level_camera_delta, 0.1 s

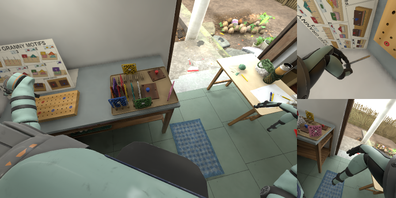R 450 442 177, -42 91 0, 0 0 100, 81, tips 13 -10 103, 18 89 104, 3 90 105. L -742 456 332, -80 43 -42, 47 2 -88, 0, tips 15 -30 91, 16 -44 92, 5 -37 57. Base. Head 20 54. Camera 617, -2 85 52, 100 3 0

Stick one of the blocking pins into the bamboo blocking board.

R500500500500500500500t500500500i500500500 L498508501495497506501t501496498i500502499m500500500
